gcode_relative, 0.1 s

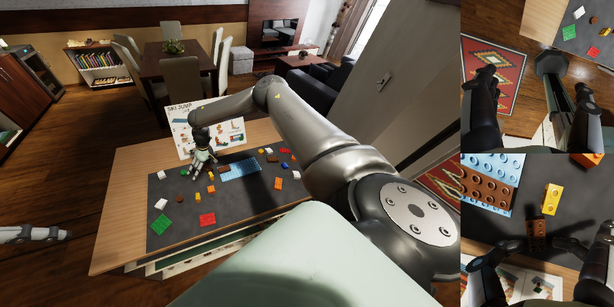R 608 -205 37, 0 1 -100, -24 97 1, 43, tips 0 -31 128, 23 101 131, 0 30 130, -23 101 131. L 351 251 384, 0 -1 -100, 0 -100 1, 126, tips 0 76 145, 23 -74 147, 0 -74 147, -23 -74 147. Base. Head -33 48. Camera 121 -42 690, 56 -36 -74, -54 -84 0

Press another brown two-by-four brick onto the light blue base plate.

T1 G91 G1 X0.6 Y0.4 Z-4.2 A0.0 B0.0 C0.0 S27.3
T1 M100 (thumb) 0.0 3.3 0.0
T1 M100 (middle) 0.0 -3.1 0.0
